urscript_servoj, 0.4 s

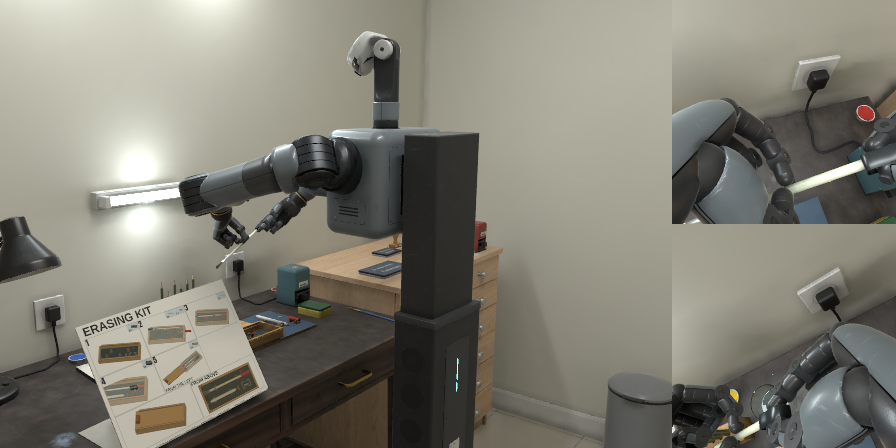R joints 27 50 -30 107 65 -55 94, 620 -120 290, 0 89 -46, 77 -29 -57, 0, tips 15 36 123, 24 54 124, 6 45 63, -13 42 57. L joints 63 39 -69 88 73 -51 78, 623 -44 250, -34 -58 -74, -91 2 41, 0, tips 17 -35 108, 24 -52 110, 6 -45 63, -14 -43 57. Torso joints 754. Base. Camera -901 1301 696, 64 -75 -19, -76 -65 0
servoj([0.4695, 0.8795, -0.5280, 1.8669, 1.1352, -0.9655, 1.6493]) # right
rq_move(255) # right
set_thumb([0.015, 0.036, 0.123]) # right
set_index([0.024, 0.054, 0.124]) # right
set_middle([0.006, 0.045, 0.063]) # right
set_ring([-0.013, 0.042, 0.057]) # right
servoj([1.1035, 0.6774, -1.1998, 1.5351, 1.2776, -0.8831, 1.3576]) # left
rq_move(255) # left
set_thumb([0.017, -0.035, 0.108]) # left
set_index([0.024, -0.052, 0.110]) # left
set_middle([0.006, -0.045, 0.063]) # left
set_ring([-0.014, -0.043, 0.057]) # left
set_torso([0.754])
set_base([0.000, 0.000, 0.0000])

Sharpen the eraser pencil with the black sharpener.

servoj([0.7565, 0.7600, -0.5621, 1.5948, 1.4027, -1.5568, 2.2887]) # right
set_thumb([0.019, 0.049, 0.119]) # right
set_index([0.023, 0.040, 0.118]) # right
set_middle([0.006, 0.044, 0.064]) # right
set_ring([-0.013, 0.043, 0.057]) # right
servoj([1.1053, 0.6750, -1.2004, 1.5337, 1.2766, -0.8840, 1.3605]) # left
rq_move(254) # left
set_thumb([0.020, -0.046, 0.103]) # left
set_index([0.023, -0.039, 0.100]) # left
set_base([0.000, 0.000, 0.0002])
